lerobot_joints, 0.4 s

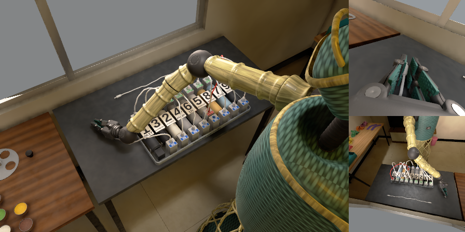R joints 77 9 53 72 -2 56 126, 947 66 30, 93 8 -37, 9 -100 0, 13. Torso joints 827. Base. Camera 138 497 1295, 34 -47 -82, -80 -61 2
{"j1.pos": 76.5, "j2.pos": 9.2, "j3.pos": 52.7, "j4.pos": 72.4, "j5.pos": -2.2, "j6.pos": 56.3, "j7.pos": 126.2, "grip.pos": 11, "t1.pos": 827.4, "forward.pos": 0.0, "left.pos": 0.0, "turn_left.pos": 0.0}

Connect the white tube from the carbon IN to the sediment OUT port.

{"j1.pos": 76.2, "j2.pos": 11.6, "j3.pos": 56.6, "j4.pos": 74.8, "j5.pos": -1.6, "j6.pos": 56.2, "j7.pos": 121.5, "grip.pos": 0, "t1.pos": 827.7, "forward.pos": 0.0, "left.pos": 0.0, "turn_left.pos": 0.0}
